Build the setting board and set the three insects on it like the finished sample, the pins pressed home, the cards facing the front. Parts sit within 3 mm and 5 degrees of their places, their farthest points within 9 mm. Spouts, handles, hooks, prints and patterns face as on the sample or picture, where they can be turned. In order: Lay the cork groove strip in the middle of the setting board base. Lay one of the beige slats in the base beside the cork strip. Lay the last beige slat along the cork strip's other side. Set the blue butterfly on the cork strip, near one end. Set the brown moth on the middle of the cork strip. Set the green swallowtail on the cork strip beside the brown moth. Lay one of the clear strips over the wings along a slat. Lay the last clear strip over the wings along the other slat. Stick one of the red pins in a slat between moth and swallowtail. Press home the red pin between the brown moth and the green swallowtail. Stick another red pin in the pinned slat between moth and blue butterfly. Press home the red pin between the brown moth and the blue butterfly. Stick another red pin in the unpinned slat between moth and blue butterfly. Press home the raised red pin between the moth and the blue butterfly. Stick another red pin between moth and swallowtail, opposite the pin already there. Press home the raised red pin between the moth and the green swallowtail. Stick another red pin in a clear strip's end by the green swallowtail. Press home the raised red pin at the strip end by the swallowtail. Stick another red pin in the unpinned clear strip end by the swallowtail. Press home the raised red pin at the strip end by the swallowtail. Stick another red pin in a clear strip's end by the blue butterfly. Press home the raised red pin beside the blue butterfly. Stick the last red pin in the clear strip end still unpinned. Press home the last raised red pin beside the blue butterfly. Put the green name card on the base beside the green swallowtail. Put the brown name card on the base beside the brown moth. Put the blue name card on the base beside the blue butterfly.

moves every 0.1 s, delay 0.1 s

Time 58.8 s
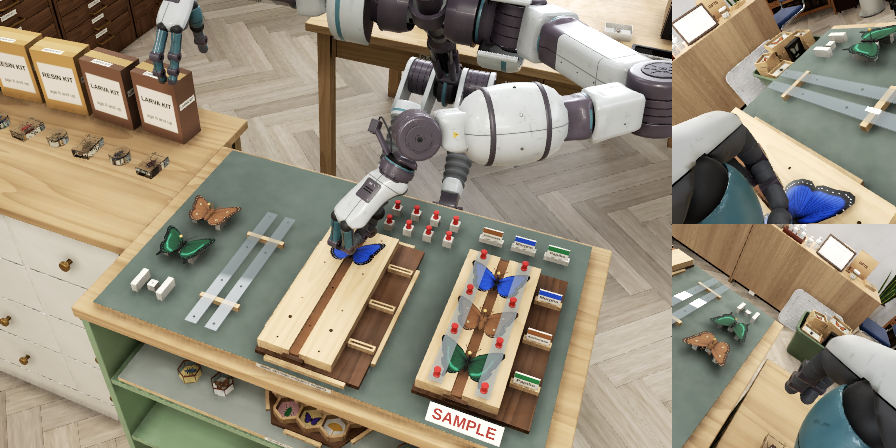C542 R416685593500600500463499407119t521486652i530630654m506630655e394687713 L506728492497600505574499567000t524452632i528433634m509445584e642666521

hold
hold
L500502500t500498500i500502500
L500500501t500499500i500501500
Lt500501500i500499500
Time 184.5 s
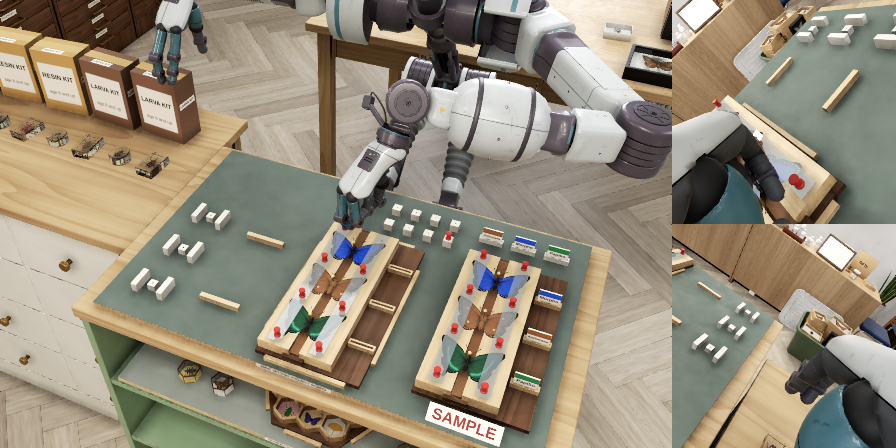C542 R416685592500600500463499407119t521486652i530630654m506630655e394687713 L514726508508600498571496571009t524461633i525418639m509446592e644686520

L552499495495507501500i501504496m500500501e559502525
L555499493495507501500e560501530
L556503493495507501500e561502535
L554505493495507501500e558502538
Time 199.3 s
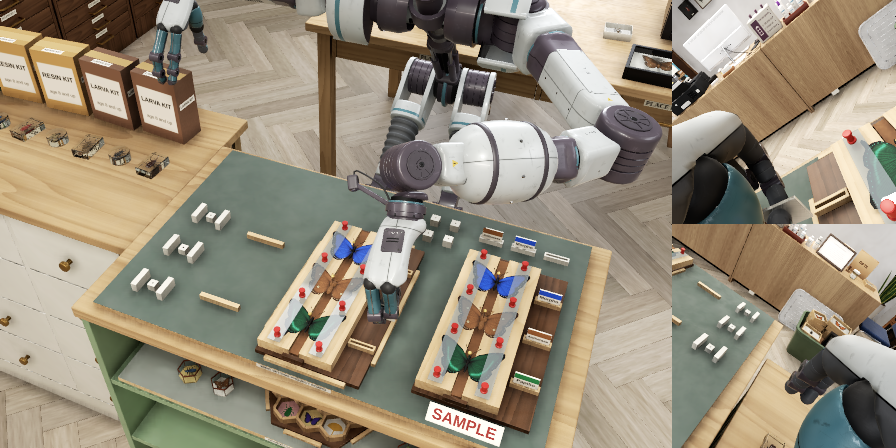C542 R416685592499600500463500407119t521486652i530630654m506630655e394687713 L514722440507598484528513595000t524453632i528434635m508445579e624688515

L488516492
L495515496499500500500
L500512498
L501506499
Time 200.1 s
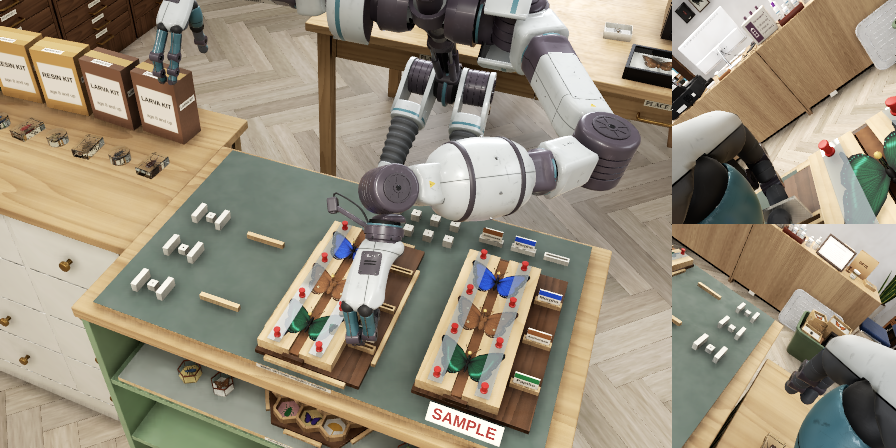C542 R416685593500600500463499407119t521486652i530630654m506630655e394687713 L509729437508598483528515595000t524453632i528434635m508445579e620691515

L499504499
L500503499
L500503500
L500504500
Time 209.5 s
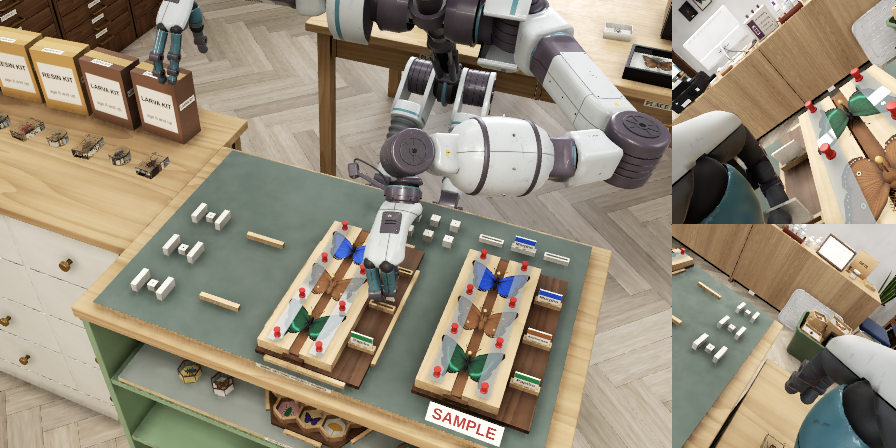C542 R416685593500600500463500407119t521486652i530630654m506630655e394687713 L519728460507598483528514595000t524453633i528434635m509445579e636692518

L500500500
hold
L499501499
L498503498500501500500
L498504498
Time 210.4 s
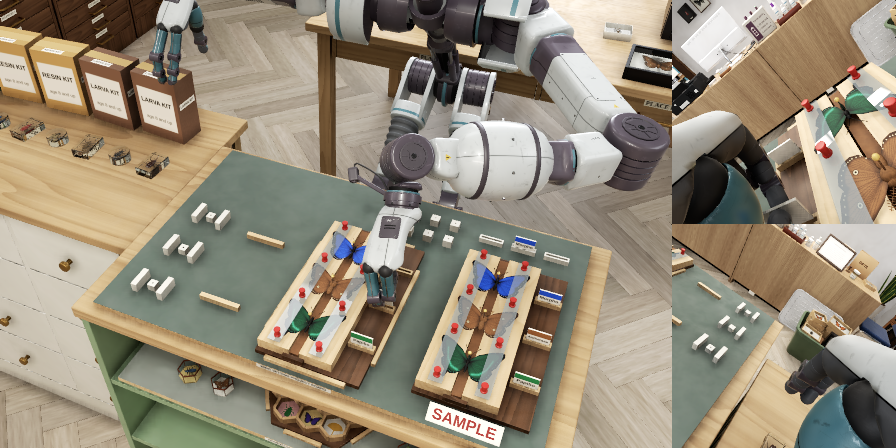C542 R416685593500600500463499407119t521486652i530630654m506630655e394687713 L518730459507598483528515595000t524453633i528434635m509445579e636693518

L500504500
L499503500
L498502501500500501500
L499502501501500504500
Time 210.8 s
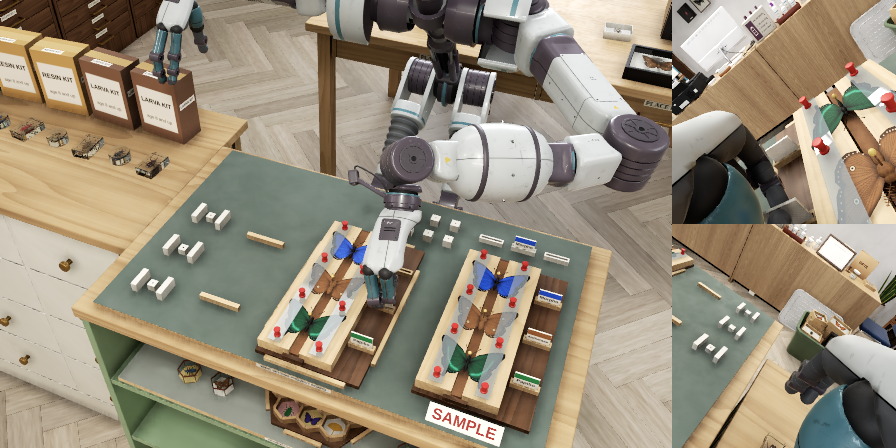C542 R416685593500600500463499407119t521486652i530630654m506630655e394687713 L518732459507598483528515595000t524453633i528434635m509445579e636694518

L501504500503500507500e509503503
L503505499504500508500
L502504499503500506500
L501503499502500504500
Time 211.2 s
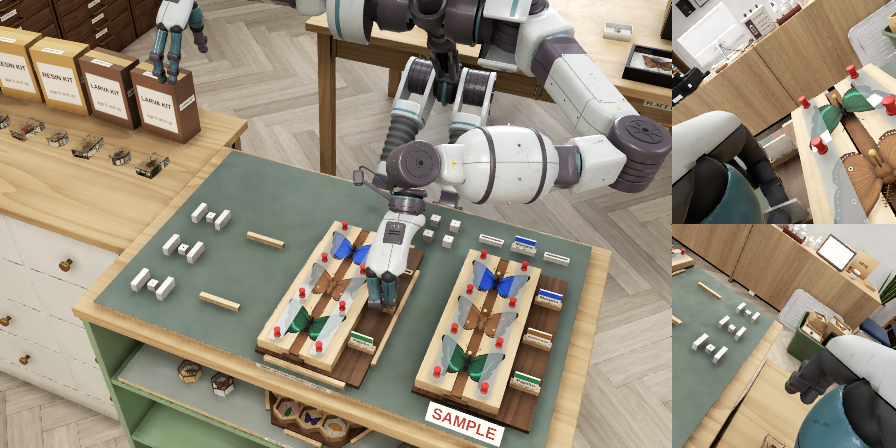C542 R416685593500600500463499407119t521486652i530630654m506630655e394687713 L518733460499599487527513595000t524453633i528434635m509445579e639696519

hold
L500501500
hold
hold
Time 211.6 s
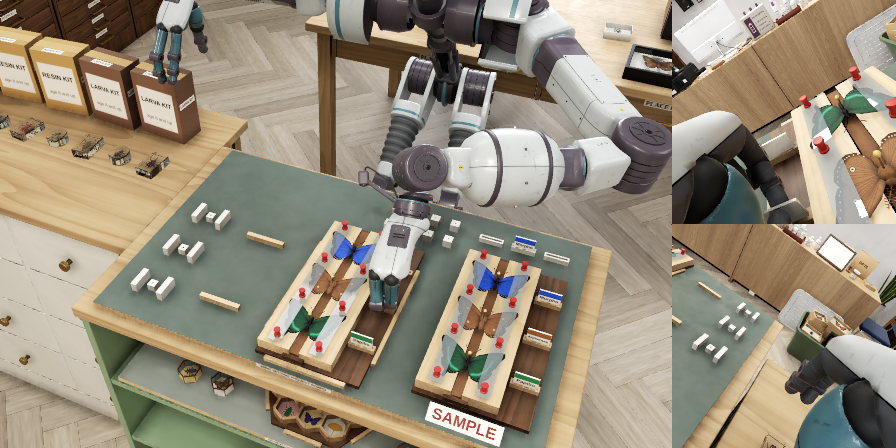C542 R416685593500600500463499407119t521486652i530630654m506630655e394687713 L518734459496599488527513595000t524453633i528434635m509445579e640696520

hold
hold
L499501500
hold
hold
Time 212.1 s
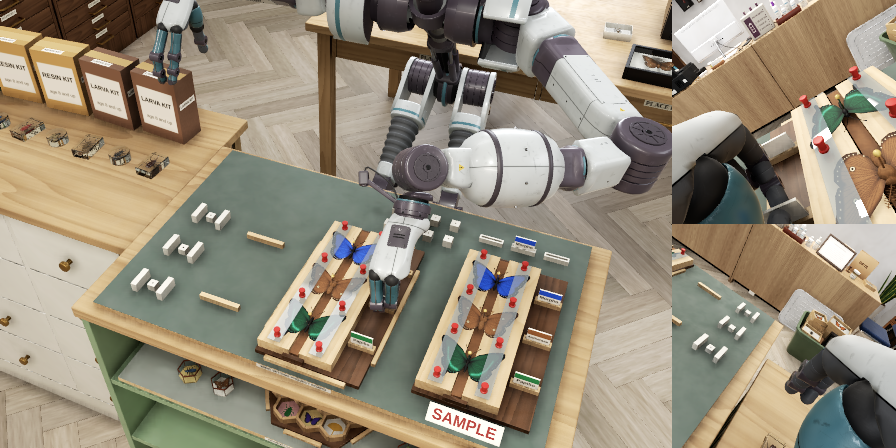C542 R416685593500600500463499407119t521486652i530630654m506630655e394687713 L518734459496599488527513595000t524453633i528434635m509445579e640697520

Lt501497499i501504498
Lt500499499i500501499
Lt500501500i500499500
hold
Lt500501500i500499500
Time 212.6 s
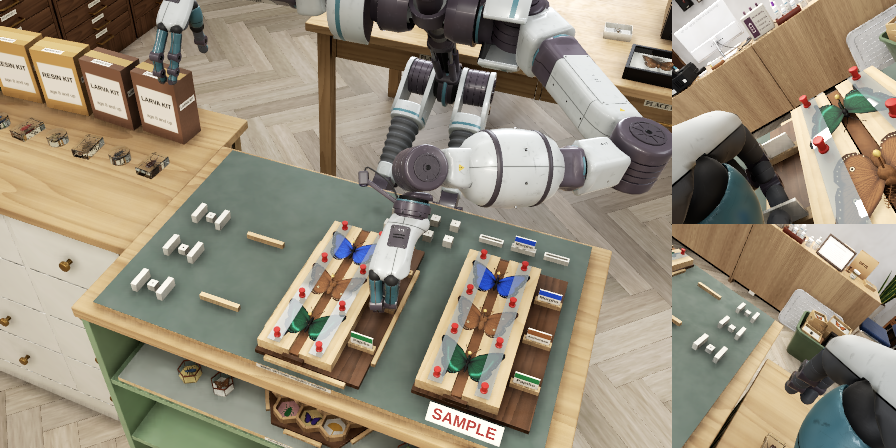C542 R416685593500600500463499407119t521486652i530630654m506630655e394687713 L518734459496599488527513595000t524453633i528433635m509445579e640697520

Lt500501500i500499500
Lt500504500i499497500
Lt501508500i499491500m500501504
Lm500500507
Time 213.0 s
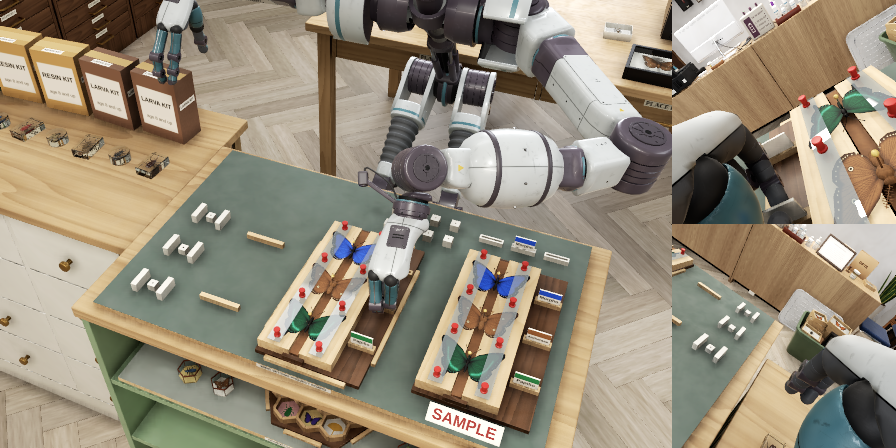C542 R416685593500600500463499407119t521486652i530630654m506630655e394687713 L518734459496599488527513595000t524456633i527431635m509445579e640697520

Lt500504501i499494500m500500507
Lt500500501m500500508
Lm500500507
L500499500t500499500
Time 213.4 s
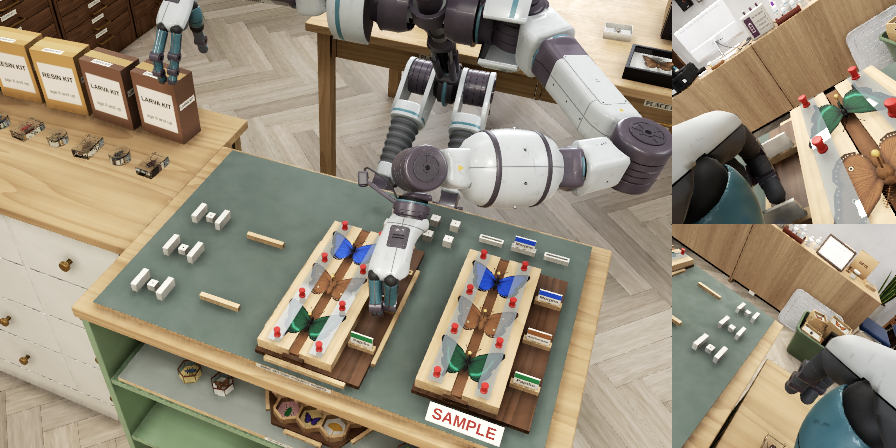C542 R416685593500600500463499407119t521486652i530630654m506630655e394687713 L518734459496599488527513595006t524461633i526423635m509446588e640697520

L500492500
L501485501m500500501
L504483502m500500501
L508486504
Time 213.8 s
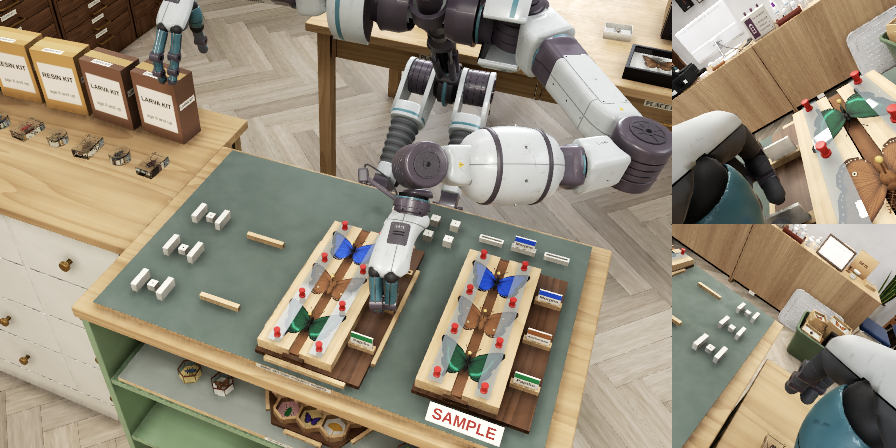C542 R416685593500600500463500407119t521486652i530630654m506630655e394687713 L518730460496599488527513595006t524460633i526423635m509446592e640695520

L517489509
L527491515e527493509
L538494520e537494514
L544495524e545495519
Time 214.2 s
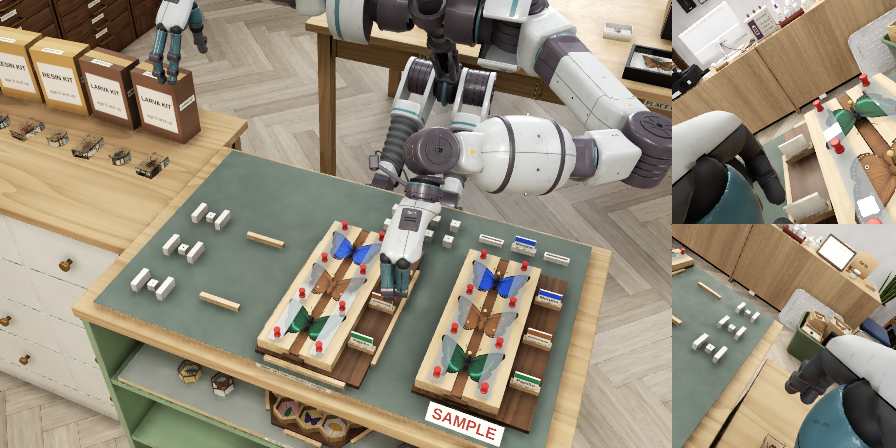C542 R416685592500600500463500407119t521486652i530630654m506630655e394687713 L526726464496599487527513595006t524460633i526423635m509446593e651693523

L547497525e546497522
L547498526e547497525
L547500526e547497528
L548500526e547495531
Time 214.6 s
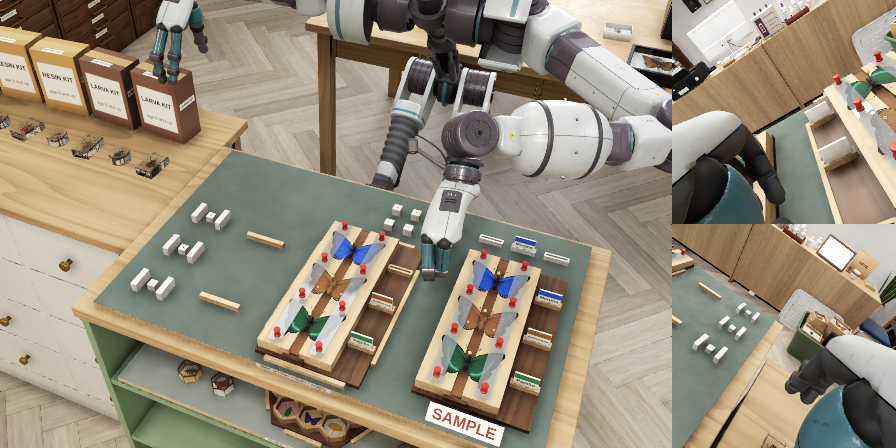C542 R416685593500600499463499407119t521486652i530630654m506630655e394687713 L545725474496599487527514595006t524460633i526423635m509446593e670692533

L549500526501499500500e546495534
L548500526e544494536
L548501526
L548503526
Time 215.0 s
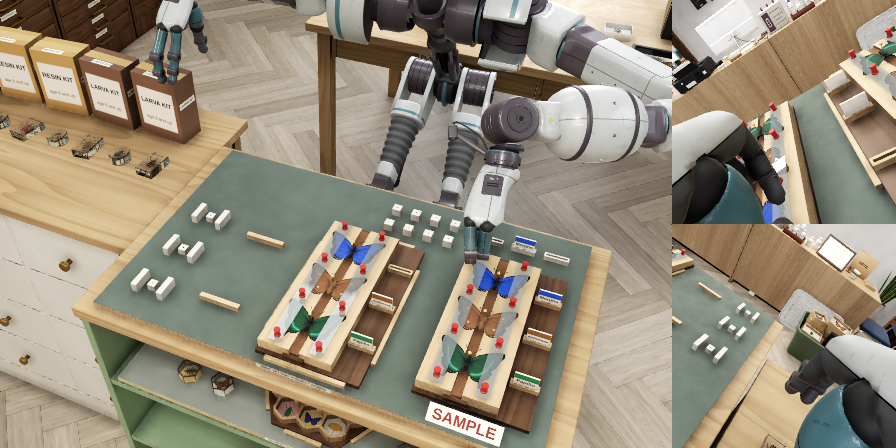C542 R416685593500600499463499407119t521486652i530630654m506630655e394687713 L565725485496599487526514596006t524460633i526423635m509446593e689689548

L546505525
L542506523
L536510520
L529512515
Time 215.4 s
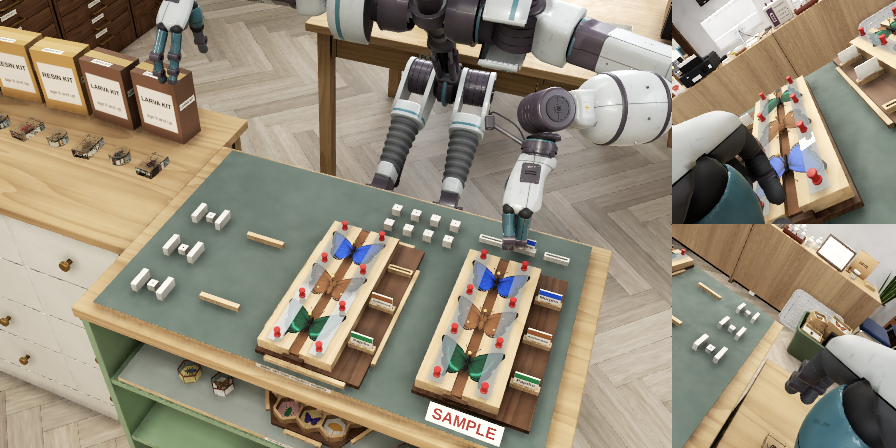C542 R416685593500600499463499407119t521486652i530630654m506630655e394687713 L584727494496599487526514596006t524460633i526423635m509446593e704687566

L519516510
L510517505
L504517502
L501514501
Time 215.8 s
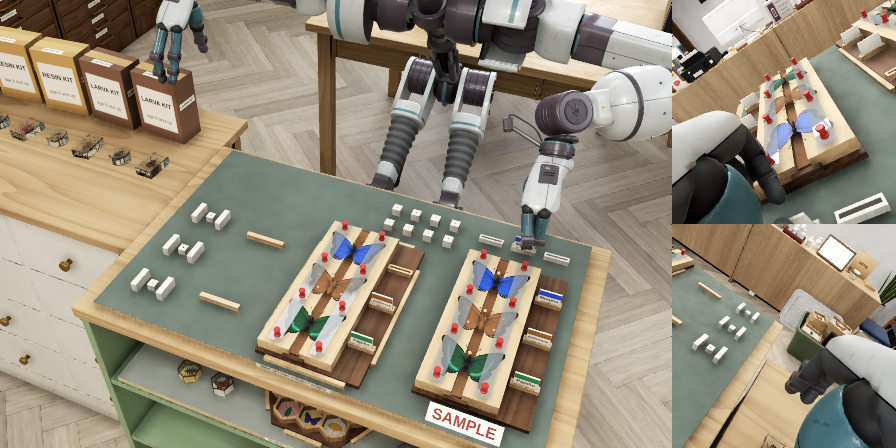C542 R416685593500600500463499407119t521486652i530630654m506630655e394687713 L590733498496599487526513596006t524460633i526423635m509446593e709686573

L500508500
L500503500
hold
hold
hold
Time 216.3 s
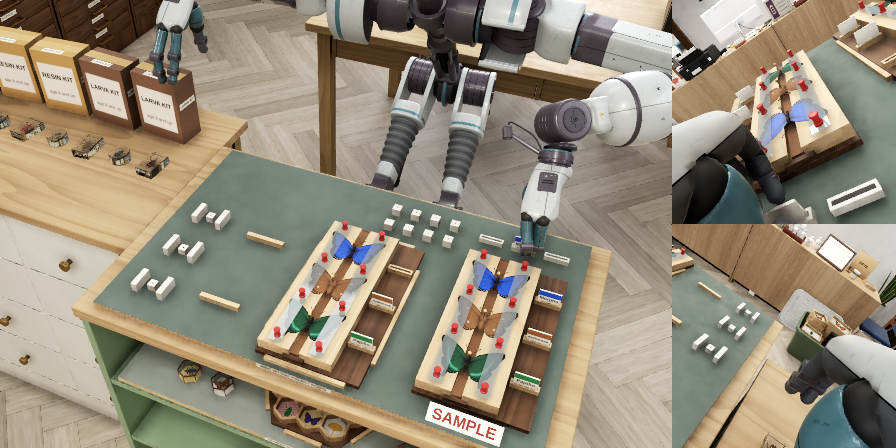C542 R416685593500600500463499407119t521486652i530630654m506630655e394687713 L591736498496599488526513596006t524460633i526423635m509446593e709686573

hold
hold
L500499500
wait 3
Lt500497500i500504500
Lt500495500i501505500
Li501505500
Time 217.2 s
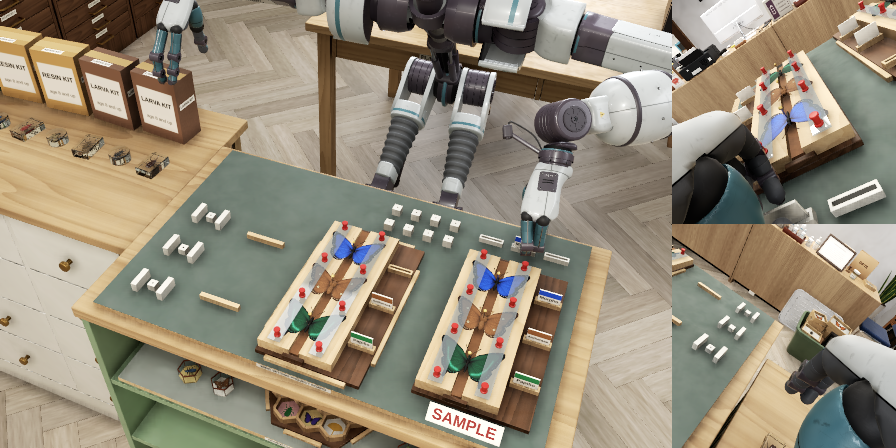C542 R416685593500600500463499407119t521486652i530630654m506630655e394687713 L591736498496599488526513596004t524459633i526425636m509446593e709686573

Lt500496500i501505500
Lt500497500i500505500
Lt500497500i500505500
Lt500496500i500505500
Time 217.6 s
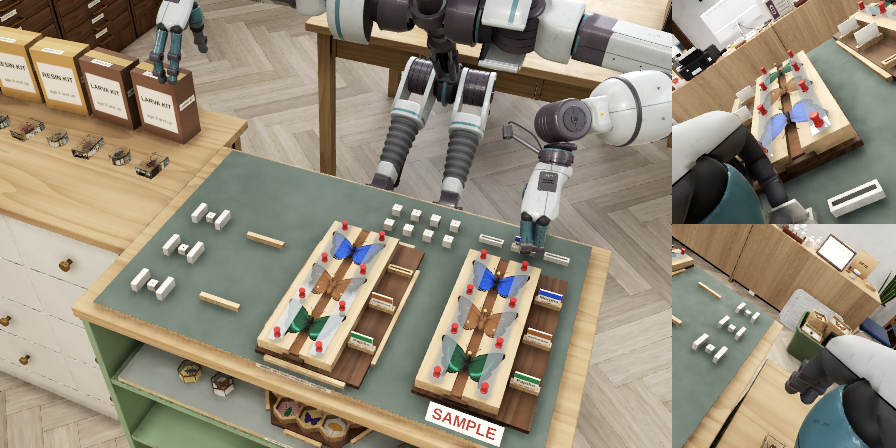C542 R416685593500600500463499407119t521486652i530630654m506630655e394687713 L591736498496599488526513596000t524454633i527431636m509446593e709686573

Lt500496500
Lt500499499i500501499
Lt501498497i501503497m500500497
Lt501496496i501505496m500501496
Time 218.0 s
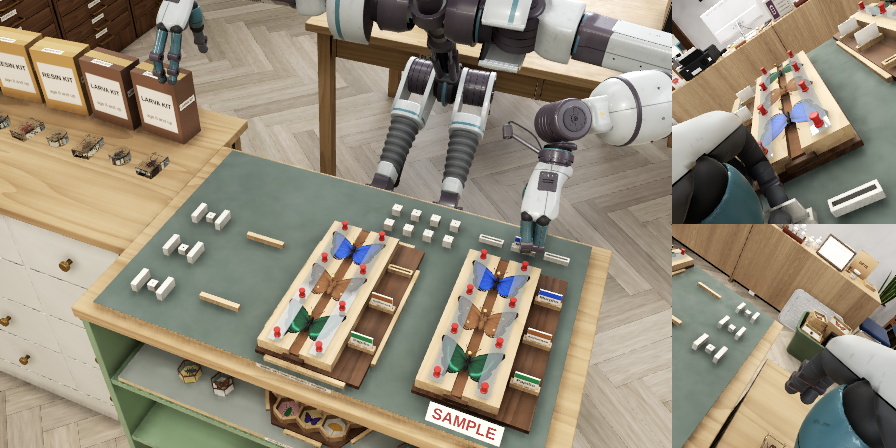C542 R416685593500600500463499407119t521486652i530630654m506630655e394687713 L591736498496599488526513596000t524453634i527433636m509446593e709686573

Lt501496497
L500496499t501495498m500500496
L500490499i501504498m500500496
L499483499m500500496
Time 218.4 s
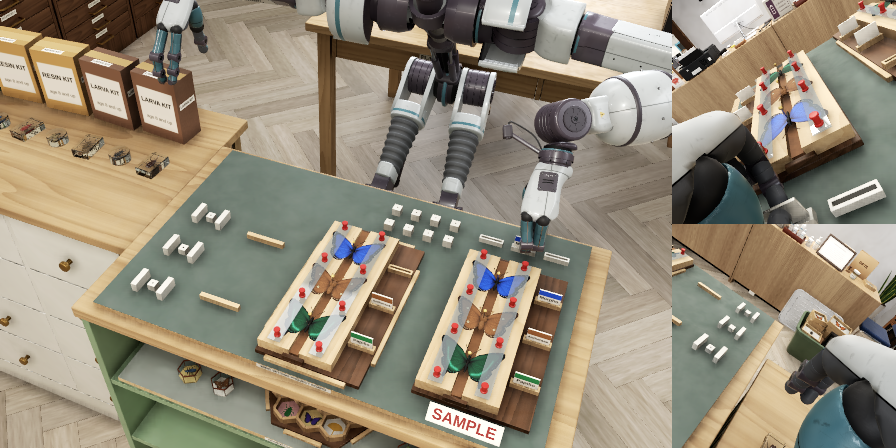C542 R416685593500600500463499407119t521486652i530630654m506630655e394687713 L591735498496599488526513596000t524453632i528434635m509446588e709686573

L496478499500500499500m500500496
L490478498
L482480495499500498500t500496498m500500496
L473483493499500498500e476502466
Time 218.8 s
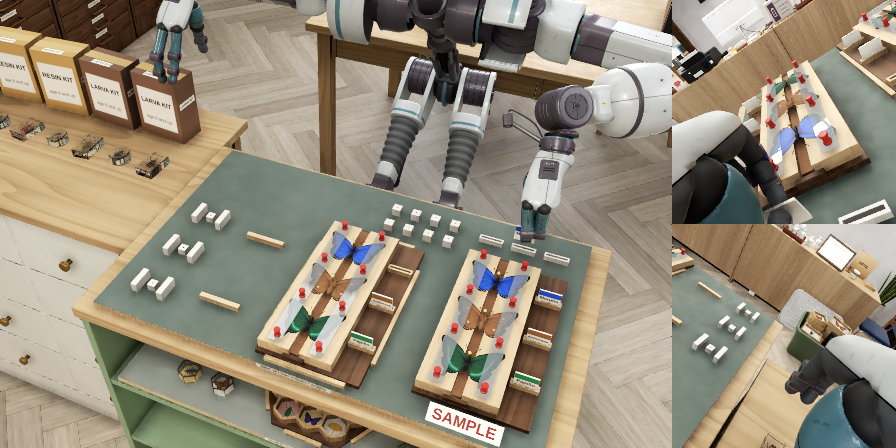C542 R416685593500600500463499407119t521486652i530630654m506630655e394687713 L588726497497599487526513596000t525453632i528434635m509446583e705686567

L464486491499500497500m500500497e470502458
L456489489499500497500e462504452
L450493487m500499498e455505450
L445496486499500498500e450505450
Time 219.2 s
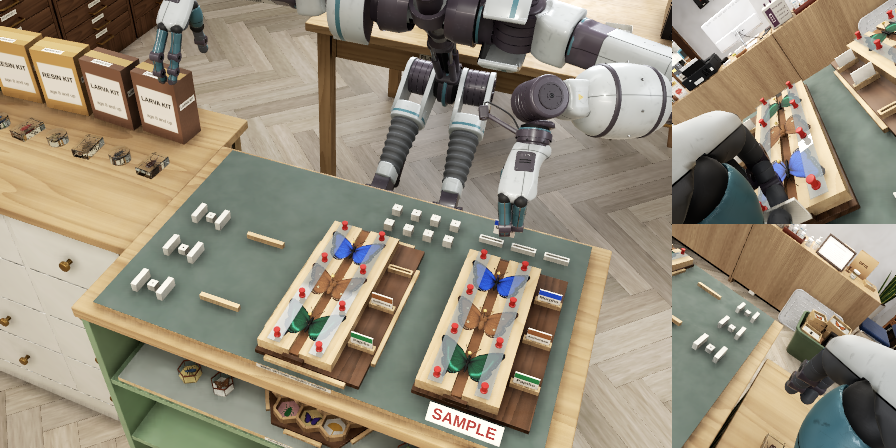C542 R416685593499600500463500407119t521486652i530630654m506630655e394687713 L573721494500599486527513595000t524453632i528434635m509446580e690688549

L443498485498500498500
L442500486498500497500
L443503486
L445505486498500498500e445503467
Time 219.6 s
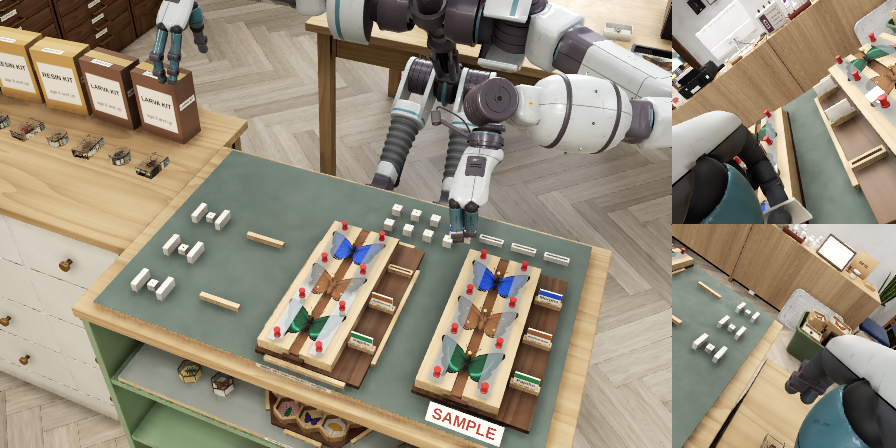C542 R416685593499600500463500407119t521486652i530630654m506630655e394687713 L550720488503599485527514595000t524453632i528434635m509445579e667690531

L451508487498500498500e451501474
L460509490498500498500
L472512493
L484514496499500499500
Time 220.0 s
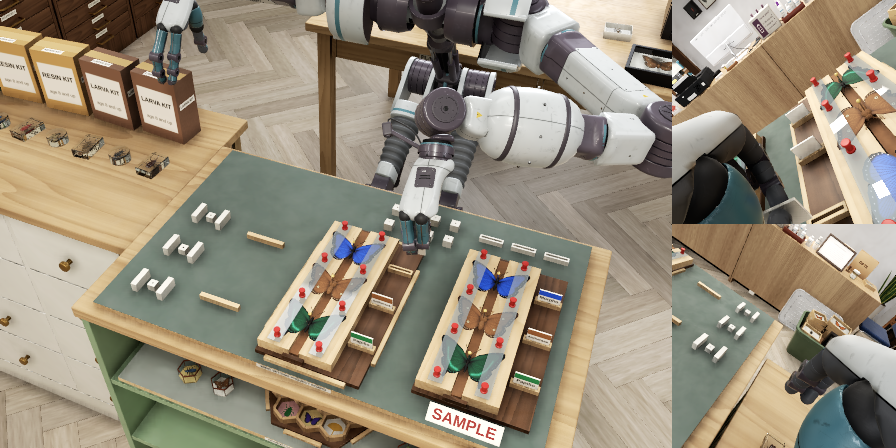C542 R416685593499600500463500407119t521486652i530630654m506630655e394687713 L531724483507598483527514595000t524453632i528434635m509445579e649692522

L494514498
L498510500
L500506500
hold
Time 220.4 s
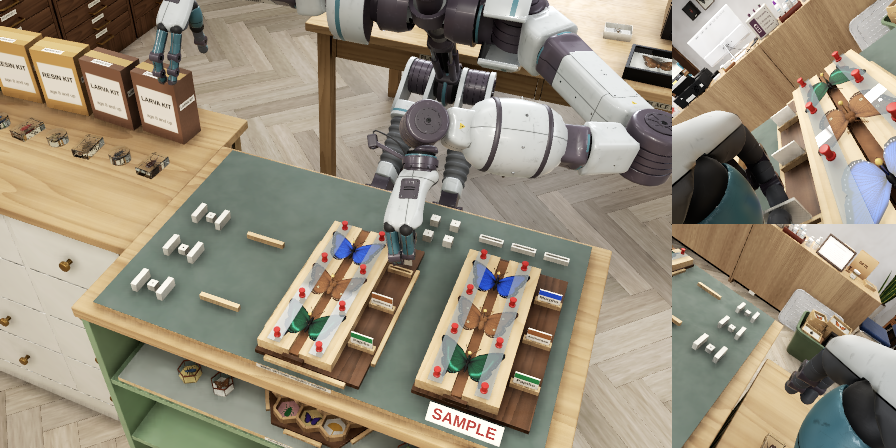C542 R416685592500600500463500407119t521486652i530630654m506630655e394687713 L528729482507598483527515595000t524453632i528434635m509445579e647694522

hold
hold
L500501500
L500502499500501500500
L500503499
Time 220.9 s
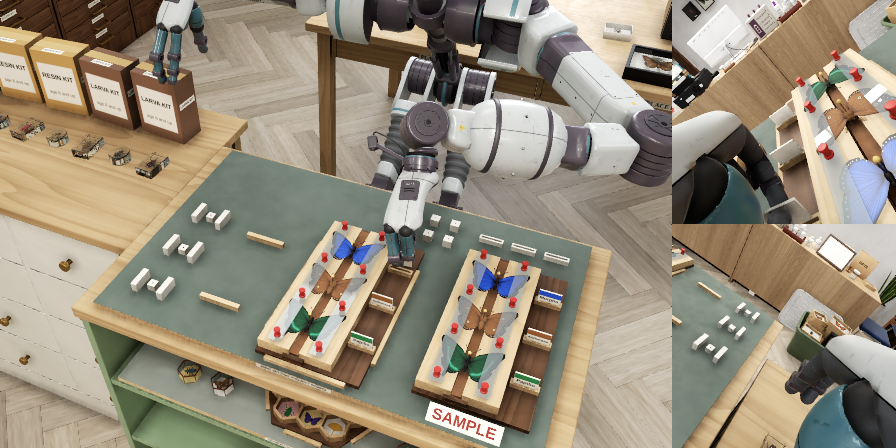C542 R416685593500600500463499407119t521486652i530630654m506630655e394687713 L528729482507598483527515595000t524453632i528434635m509445579e647694522

L500503499
L500503500
L500504500
L500504500
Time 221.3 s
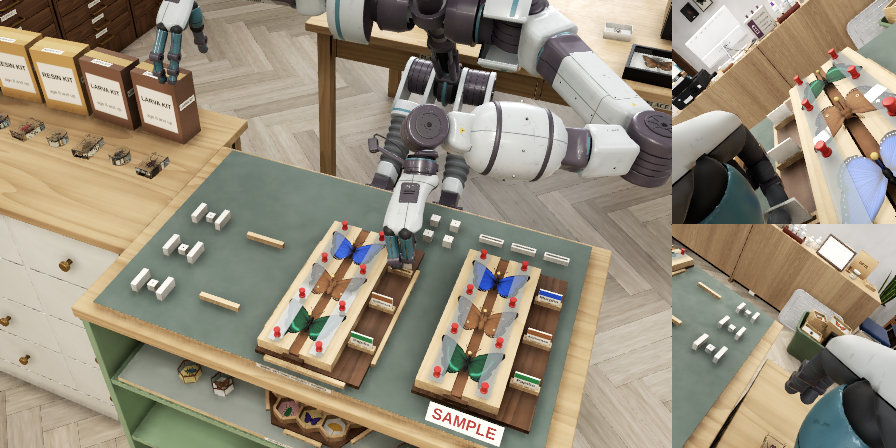C542 R416685593500600500463499407119t521486652i530630654m506630655e394687713 L528730482507598483528515595000t524453632i528434635m509445579e648695522

L500503500
L499502500500500501500
L498502501501500502500
L499503500502500505500
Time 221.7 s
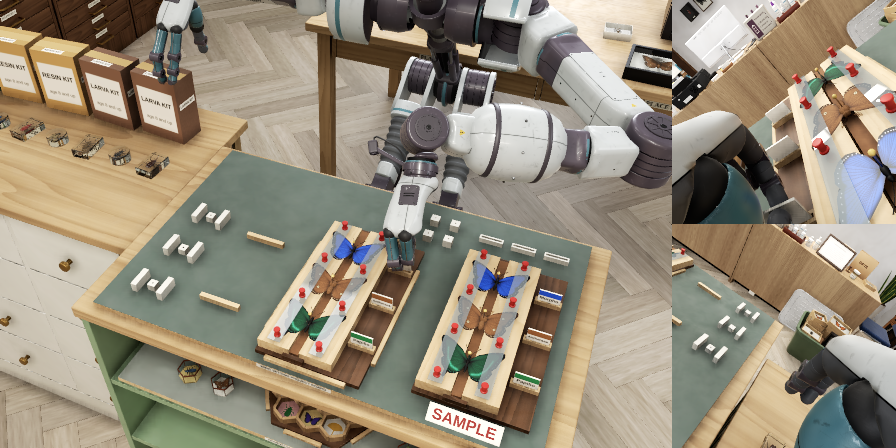C542 R416685593500600500463499407119t521486652i530630654m506630655e394687713 L528732482506598483528515595000t524453632i528434635m509445579e648696522

L501504499503500507500
L503505499503500507500e514503506
L503504499502500506500
hold
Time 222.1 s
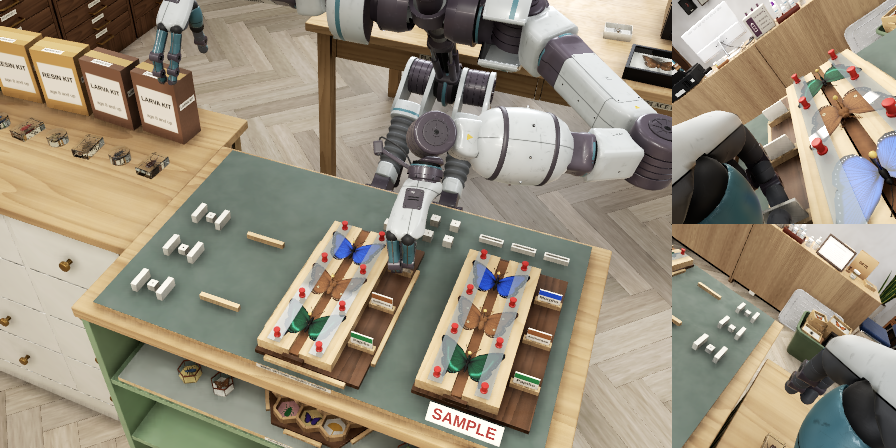C542 R416685592500600500463499407119t521486652i530630654m506630655e394687713 L528733482498599487527513595000t524452632i528434635m509445579e652697524

hold
hold
L500501500t501498499i500502499
Lt500499500i500501500
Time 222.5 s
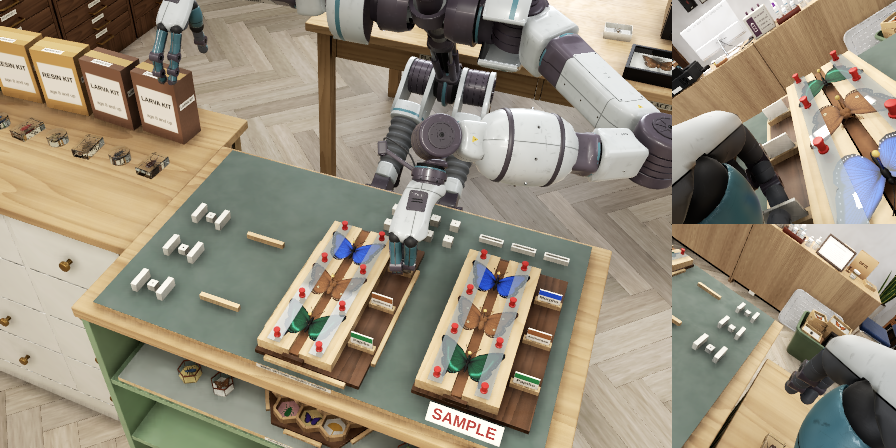C542 R416685593500600500463499407119t521486652i530630654m506630655e394687713 L528734482496599487527514595000t524453632i528434635m509445579e653697524

Lt500501500i500499500
hold
Lt500501500i500499500
Lt500502500i500499500
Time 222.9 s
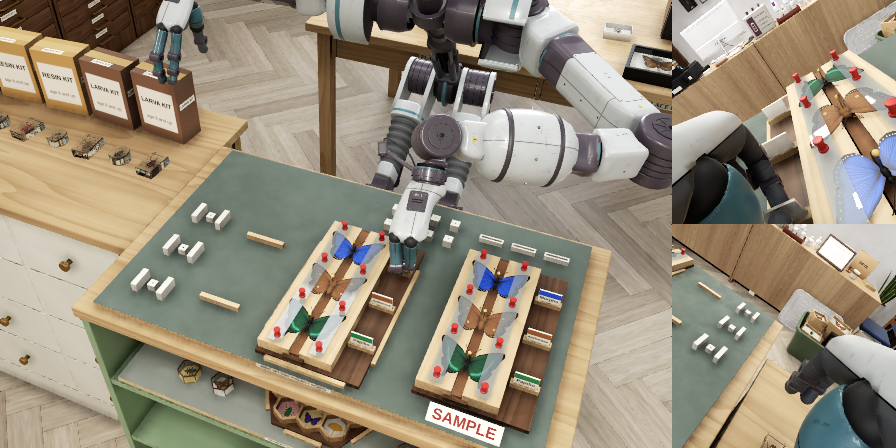C542 R416685593500600500463499407119t521486652i530630654m506630655e394687713 L528734482496599487527514595000t524454633i528432635m509445579e653698524

Lt500506500i499494499m500500501
Lt500510500i499489500m500501507
Lt500512502i498487500m500502509
Lt500512502i498488501m500501509
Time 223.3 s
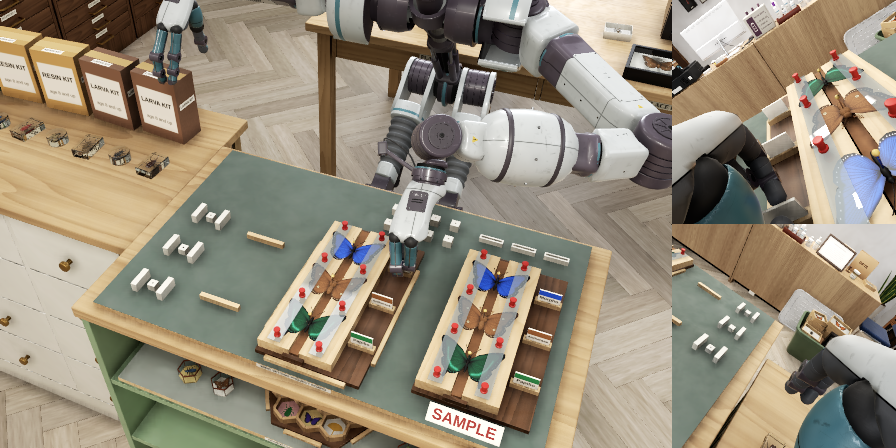C542 R416685593500600500463499407119t521486652i530630654m506630655e394687713 L528734482496599487527514595008t524463633i527422635m509446585e653698524

Lt500511501i498489500m500499507
Lt500509500i499490500m500499505
hold
Lt500502499m500500502
